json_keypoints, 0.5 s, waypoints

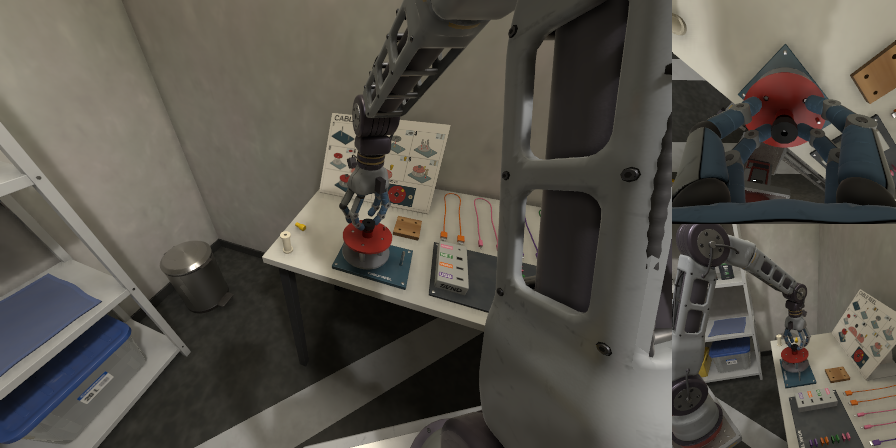R 799 16 131, 0 1 -100, 31 -95 -1, 48, tips 18 -32 146, 18 32 146, -18 21 147, -18 -21 147. Base. Head -10 39. Camera 322 175 514, 77 -14 -63, -17 -98 0
{"arm": {"points": [799.4, 15.1, 251.4, 788.5, 48.3, 131.7, 809.6, -16.0, 131.1], "thumb": [18.4, -32.0, 146.3], "index": [18.4, 31.7, 146.5], "middle": [-18.4, 21.3, 146.6], "ring": [-18.4, -21.0, 146.7]}, "base": [0.0, 0.0, 0.000], "head": [-0.174, 0.677]}

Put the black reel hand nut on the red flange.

{"arm": {"points": [793.2, -5.1, 252.1, 819.9, 16.8, 132.3, 766.9, -25.9, 132.0], "thumb": [18.4, -32.5, 146.3], "middle": [-18.4, 4.2, 143.2], "ring": [-18.4, -4.0, 143.2]}, "base": [-0.2, 0.0, 0.000]}
